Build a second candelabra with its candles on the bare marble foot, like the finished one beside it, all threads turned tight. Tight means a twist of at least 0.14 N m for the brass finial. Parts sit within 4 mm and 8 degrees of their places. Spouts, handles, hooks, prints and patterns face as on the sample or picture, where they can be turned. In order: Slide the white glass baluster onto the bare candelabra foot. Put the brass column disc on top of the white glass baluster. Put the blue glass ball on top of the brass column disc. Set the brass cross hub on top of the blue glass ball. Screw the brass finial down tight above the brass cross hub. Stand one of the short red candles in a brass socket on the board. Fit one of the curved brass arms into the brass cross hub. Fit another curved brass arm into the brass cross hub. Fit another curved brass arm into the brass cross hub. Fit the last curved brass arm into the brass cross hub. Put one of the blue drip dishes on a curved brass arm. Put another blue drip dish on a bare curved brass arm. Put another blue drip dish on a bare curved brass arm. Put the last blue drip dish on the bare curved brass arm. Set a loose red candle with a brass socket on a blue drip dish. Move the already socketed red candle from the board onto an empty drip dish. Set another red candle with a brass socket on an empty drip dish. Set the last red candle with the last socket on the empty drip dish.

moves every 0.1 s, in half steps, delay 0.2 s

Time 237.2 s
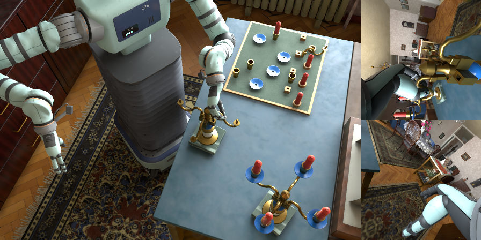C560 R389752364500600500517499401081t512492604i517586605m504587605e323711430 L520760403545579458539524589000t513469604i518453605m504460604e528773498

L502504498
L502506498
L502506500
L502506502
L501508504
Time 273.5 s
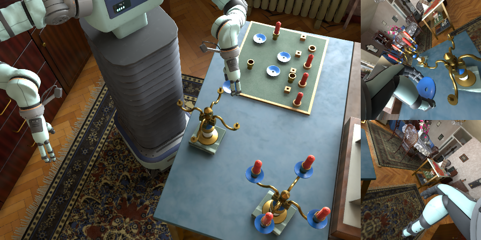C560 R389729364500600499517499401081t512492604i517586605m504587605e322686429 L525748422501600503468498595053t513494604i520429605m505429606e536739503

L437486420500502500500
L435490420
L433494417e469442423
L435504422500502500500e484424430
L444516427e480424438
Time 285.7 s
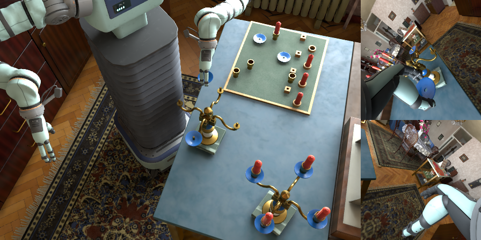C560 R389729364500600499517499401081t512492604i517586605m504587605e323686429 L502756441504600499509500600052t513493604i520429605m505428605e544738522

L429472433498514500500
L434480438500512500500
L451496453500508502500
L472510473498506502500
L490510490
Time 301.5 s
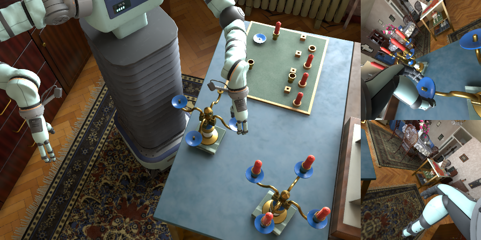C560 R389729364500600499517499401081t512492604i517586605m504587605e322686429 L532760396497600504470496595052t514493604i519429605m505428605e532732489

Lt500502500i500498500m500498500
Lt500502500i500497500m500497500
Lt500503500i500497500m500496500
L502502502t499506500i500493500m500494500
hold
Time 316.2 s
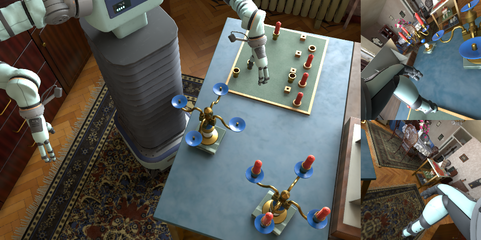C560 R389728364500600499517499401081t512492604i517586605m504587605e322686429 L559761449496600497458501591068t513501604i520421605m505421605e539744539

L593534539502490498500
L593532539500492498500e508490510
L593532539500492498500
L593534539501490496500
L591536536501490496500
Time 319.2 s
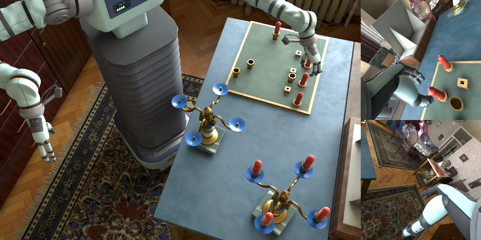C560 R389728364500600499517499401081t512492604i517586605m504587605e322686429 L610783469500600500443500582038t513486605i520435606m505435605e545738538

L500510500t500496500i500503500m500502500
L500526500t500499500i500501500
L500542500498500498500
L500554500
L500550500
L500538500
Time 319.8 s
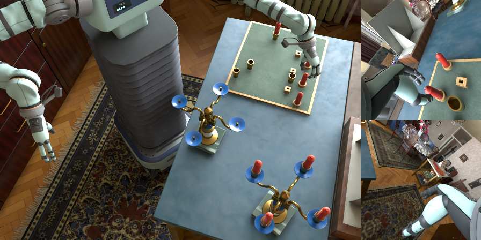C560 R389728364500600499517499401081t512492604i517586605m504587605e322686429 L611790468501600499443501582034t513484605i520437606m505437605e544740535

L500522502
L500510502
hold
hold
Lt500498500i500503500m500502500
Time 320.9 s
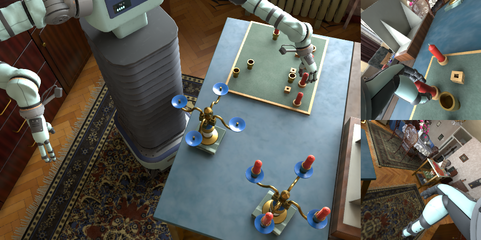C560 R389728364500600499517499401081t512492604i517586605m504587605e322686429 L611797468501600499443501582023t513479605i520444606m505443605e543740533

Lm501505500
Lt500500499i500501499m500505500
Lt500493498i499505498m500502499
Lt501481494i498510497m499506497
Lt502476492i498511497m499508496
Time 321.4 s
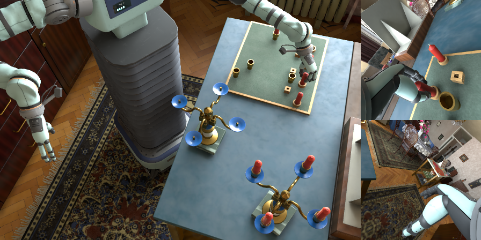C560 R389728364500600499517499401081t512492604i517586605m504587605e322686429 L611797468501600499443501582016t513478605i520449606m506449606e543740533

Li498511496
Li498512496m500509496
L500500500
L500486500
L500468502
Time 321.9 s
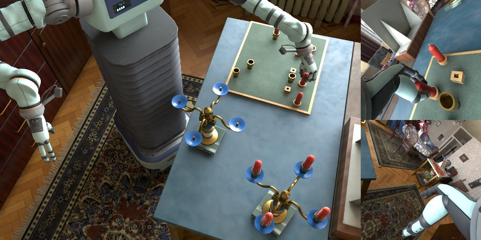C560 R389728364500600499517499401081t512492604i517586605m504587605e322686429 L611797468501600499443501582013t513474604i520450606m505449605e543740533

L493448505
L484434509
L462438520500500502500t503478492i497513495m499510495
L444450529t504475490i497514494m499511494e485506560
L453482524t504473488i497515493m499512493
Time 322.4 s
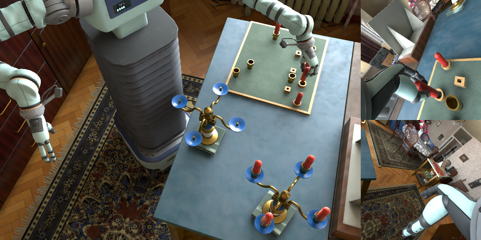C560 R389728364500600499517499401081t512492604i517586605m504587605e322686429 L608784469501600499443501582013t513474604i521450606m505449605e543739543

L473512516500500502500t504471487i497516493m500513494
L488516508
hold
hold
Lt504478492i496512496m498510495
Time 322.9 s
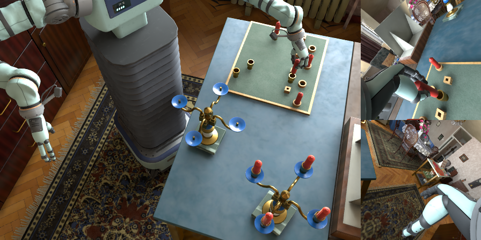C560 R389728365500600499517499401081t512492604i517586605m504587605e323685429 L599781474500600499443501582012t512474604i522450605m506448605e540741549

L498504502t504480493i496511496
L498510502
L498516502500500498500
L498520502498500498500
L500520502
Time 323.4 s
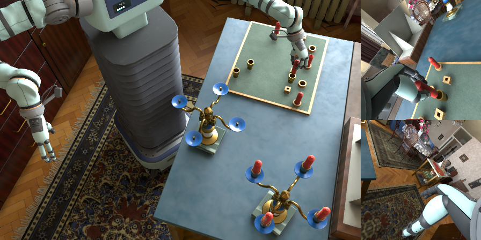C560 R389728365500600499517499401081t512492604i517586605m504587605e323686429 L599783474500600499443501582013t513474604i520449606m505449605e539742549

L500520502498500498500m500508496
L500518502
L500520502
L500522502
L500522502
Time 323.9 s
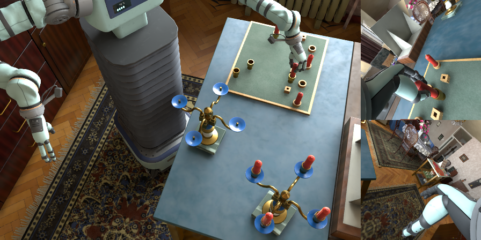C560 R389728364500600499517499401081t512492604i517586605m504587605e323686429 L599788474502600498443502582013t514475604i520449606m505449605e538744548

L500524502t502476491i498514495m500510496
L500526502t503474489i498515494m500511495
L500526502t503471487i497517493m500512494
Li496516493
L499522504
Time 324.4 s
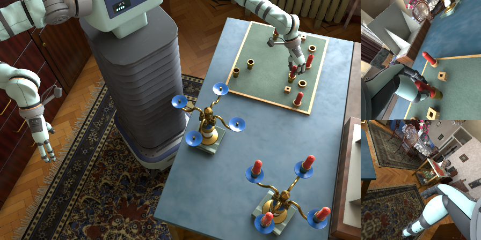C560 R389728364500600499517499401081t512492604i517586605m504587605e323685429 L599792473502600498443503582012t513474604i521450606m506449605e537745547

hold
hold
L500506502
L500486502
L498458498
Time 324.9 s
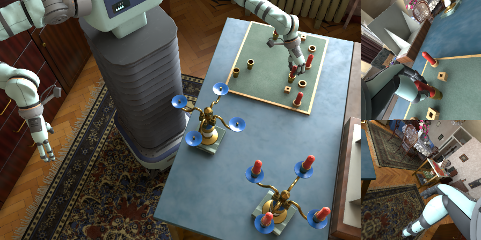C560 R389729365500600499517499401081t512492604i517586605m504587605e323686429 L599792473502600498443503582012t512474604i519450606m506448605e537745547

L489430492
L466422474
L445424456
L433436444e504502476
L426448438e502508464
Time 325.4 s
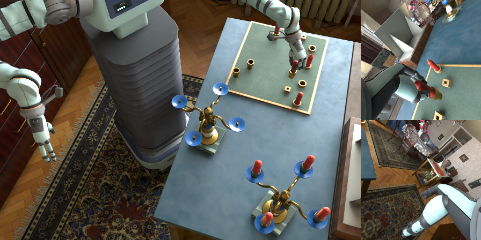C560 R389728365500600499517499401081t512492604i517586605m504587605e322686429 L594777469502600498443503582013t512474604i519450606m506448605e540742549

L424454434502502500500e504506456
L424460434
L422462434
L420464435
L420462435
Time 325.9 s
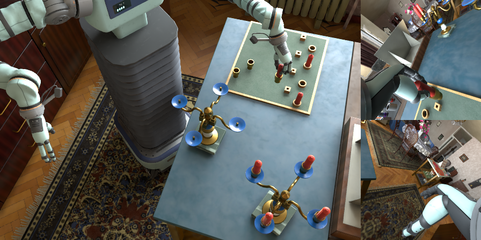C560 R389728364500600499517499401081t512492604i517586605m504587605e323686429 L574763451502600499443502582013t512474604i519450606m506448605e539744536

L422462434
L422464434500502500500
L422464434
L422464434
L422464436
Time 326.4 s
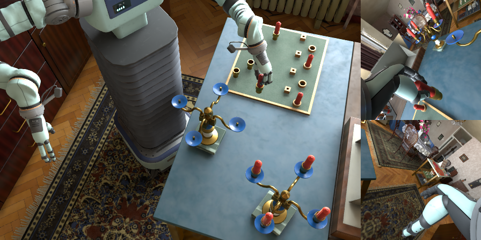C560 R389728364500600499517499401081t512492604i517586605m504587605e322686429 L552752432502600500444502583013t512474604i519450606m506448605e536744515

L422464436500502500500
L422462436
L422462436
L420464435e475454421
L420464435500502500500e497432426
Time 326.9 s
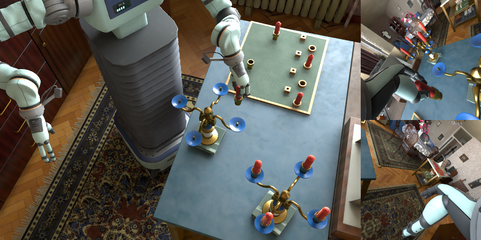C560 R389729364500600499517499401081t512492604i517586605m504587605e322686429 L530741413503600500445501583013t512474604i519450606m506448605e527739492

L422466436e503418427
L422468434e496410430
L422474434e487404433
L424486436e474410439
L431502443e457436446
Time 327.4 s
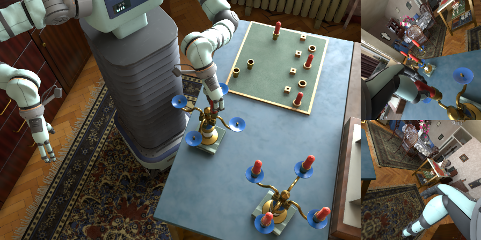C560 R389728364500600499517499401081t512492604i517586605m504587605e322685429 L507732394503600501445501584013t512474604i519450606m506448605e524717473

L454520463500502502500
L478532484
L496524497
hold
L503502505498500500500
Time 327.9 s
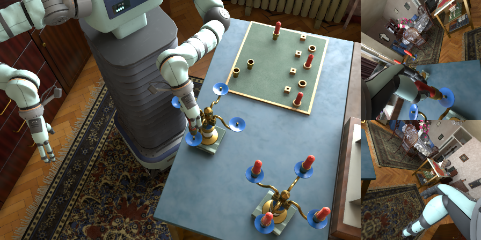C560 R389729364500600500517500401081t512492604i517586605m504587605e322686429 L494735383503600502446500584013t512474604i519450606m506448605e517711466

hold
hold
L498510502
L500518502
L500520502500500502500
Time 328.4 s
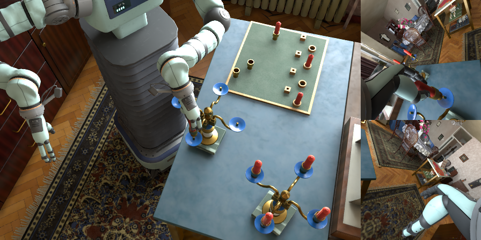C560 R389729364500600499517499401081t512492604i517586605m504587605e322686429 L494736383503600501446501584013t512474604i519450606m506448605e517711466

L500520502
L502516502
L499512504
L499514504
L501516504
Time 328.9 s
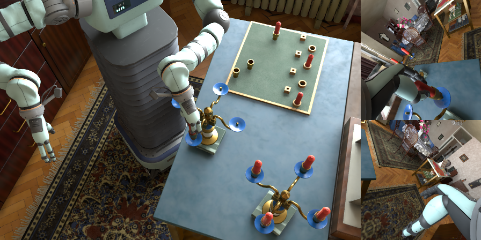C560 R389729364500600499517499401081t512492604i517586605m504587605e322686429 L494741383502600501446501584013t512474604i519450606m506448605e517714467

L501516504
L501514504
L500508502
hold
hold
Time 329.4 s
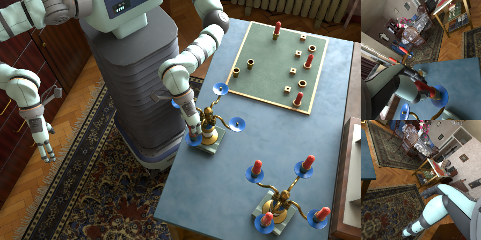C560 R389729364500600500517499401081t512492604i517586605m504587605e322686429 L494745383502600501446501584013t512474604i519450606m506448605e517715467

L501500504
hold
hold
Lt503478492i499512496m498510496
Lt501492498i500504499m499504499
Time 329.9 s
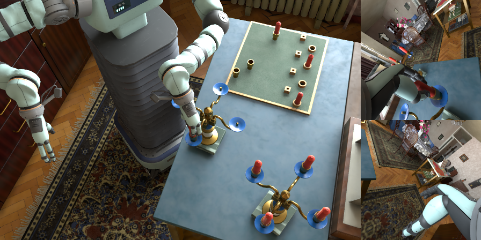C560 R389729364500600499517499401081t512492604i517586605m504587605e322686429 L494745383502600501446501584013t512474604i519450606m506448605e517715467

Lt500501500i499500500m500499500
Lt500502500i499499500
Lt500502500i499498500m501498500
Lt500502500i499498500m501497500
Lt500505500i500493500m501494500
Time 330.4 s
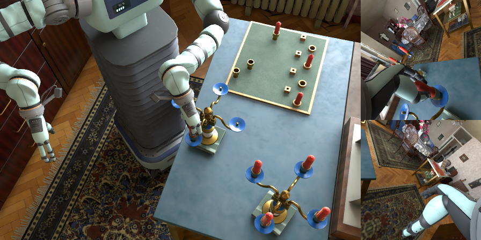C560 R389729364500600499517499401081t512492604i517586605m504587605e322686429 L494745383502600501446501584017t512477605i520448606m506447605e517715467

Lt501508500i500489499m500490500
Lm499493500
Lt500504500i500495499
L500502502t500501500
hold
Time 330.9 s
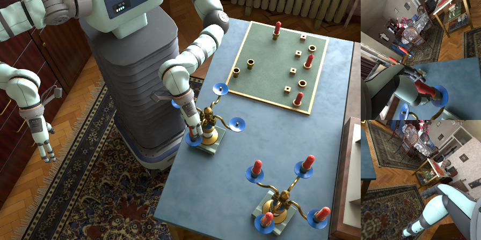C560 R389729364500600499517499401081t512492604i517586605m504587605e322686429 L494745383502600501446501584034t513484605i520437605m506437605e517715467

L499498504
L499482504
L501462504
L507440509
L517432521
L538460547e550486519
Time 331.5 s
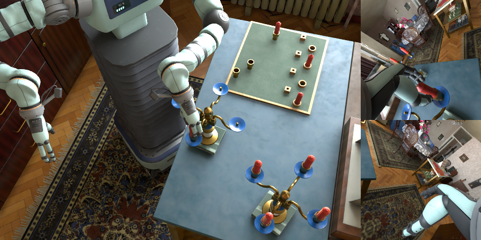C560 R389729364500600499517499401081t512492604i517586605m504587605e322686429 L494739383502600501446501584035t513484605i520437605m506437605e517712467

L560498573502498500500e575508546
L572520586
L572526586
L570528585
L568530585
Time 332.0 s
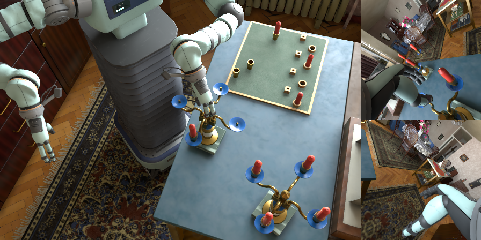C560 R389728364500600499517499401081t512492604i517586605m504587605e322686429 L508734399502600501445501584035t513484605i520437605m506437605e535717480

L566530585
L568530585
L568532587502498500500
L568532589
L566532589
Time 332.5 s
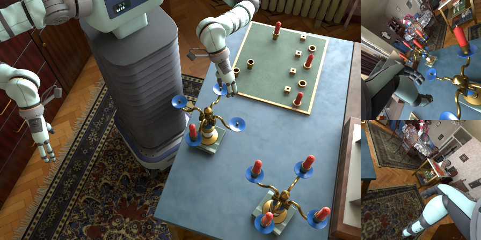C560 R389729364500600500517499401081t512492604i517586605m504587605e322686429 L526741422502600501445501583035t513484605i520437605m506437605e549724505

L562530588
L559530590502498500500
L559530590
L559528592e501484612
L557528591
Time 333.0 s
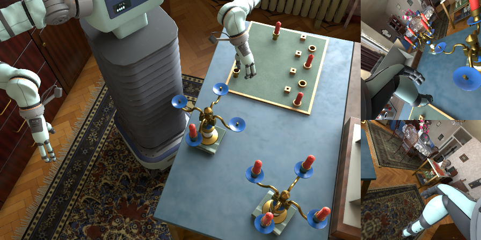C560 R389728364500600499517499401081t512492604i517586605m504587605e322686429 L544748446502600501444500583035t513484605i520437605m506437605e555724536

L555528593
L553528594
L553528594
L551528594
L549528594502498500500e469448584
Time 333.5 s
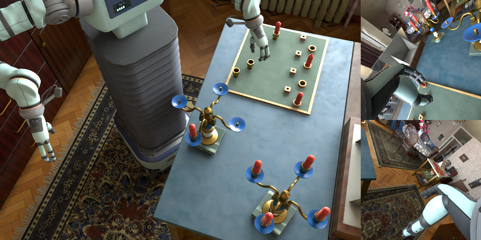C560 R389728364500600499517499401081t512492604i517586605m504587605e323686429 L559755471502600501444500583035t513484605i520437605m506437605e551715567

L546528595e462456577
L546528597e459456570
L546528597
L544528597500498500500
L544530597
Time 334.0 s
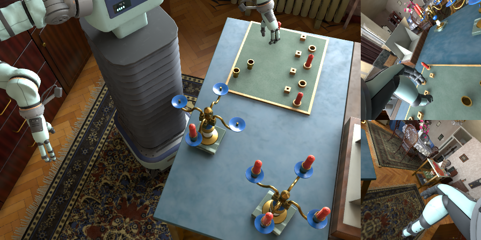C560 R389728365500600499517499401081t512492604i517586605m504587605e323686429 L573762497501600502444499583035t513484605i520437605m506437605e540703587

L544532595
L544532595502498498500
L543534591
L538538582e483500513
L528538558
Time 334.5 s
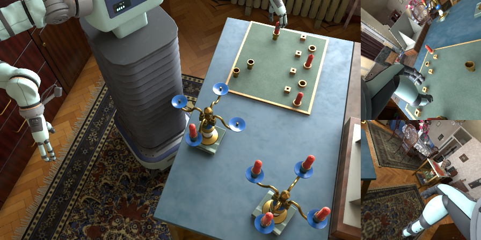C560 R389728365500600499517499401081t512492604i517586605m504587605e323686429 L585770524501600502442500582035t513484605i520437605m506437605e532696596

L517534533
L507520516
hold
hold
hold
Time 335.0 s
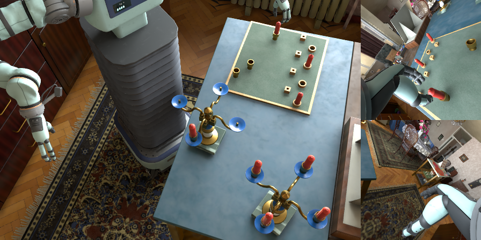C560 R389728365500600499517499401081t512492604i517586605m504587605e323686429 L590777535502600502442500582035t513484605i520437605m506437605e530700597

hold
L502520500498500502500
L504538503
L504552501498500502500
L502556500
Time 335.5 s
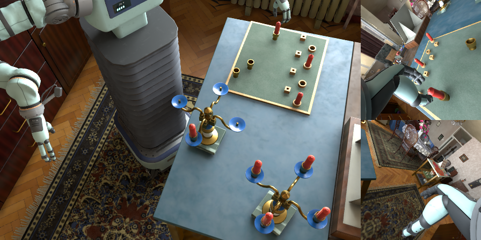C560 R389728365500600499517499401081t512492604i517586605m504587605e323686429 L590780535501600501442500582035t513484605i520437605m506437605e530704596

L500546500
L500532500
L500516500
L500506500
hold
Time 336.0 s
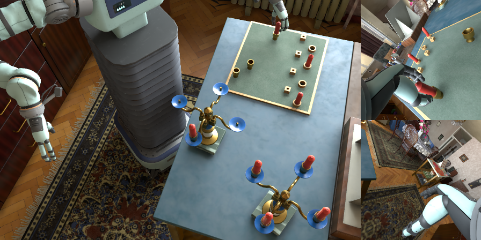C560 R389728365500600499517499401081t512492604i517586605m504587605e323686429 L591791535500600500442500582035t513484605i520437605m506437605e529713594

hold
Lt500496500i500502500m500503500
Lt500494500i500504500m500505500
hold
Lt500495500i500504500m500505500
Lt500495500i500504500m500505500
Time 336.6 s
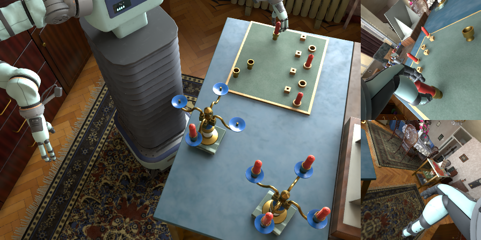C560 R389728365500600499517499401081t512492604i517586605m504587605e323686429 L591791535501600501442500582027t513480605i519440605m506441605e529713594

Li501504500m500505500
Lt500496500i501504500m500505500
Lt500495500i500504500m500505500
Lt500500499i500504500m499500500
Lt500501499i500504500m500499499
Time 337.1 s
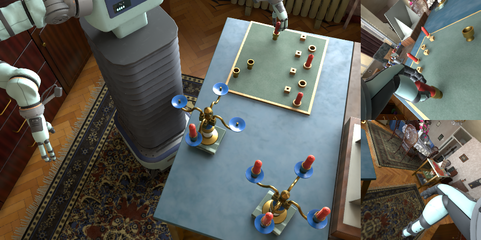C560 R389728365500600499517499401081t512492604i517586605m504587605e323686429 L591791535501600500442500582017t513475605i520446605m506447606e529713594

hold
Lt501486497i499503499m500507498
Lt502477493i498507497m499511496
Lt501484496i499504498m499508498
Lt501483495i499507498m500509497
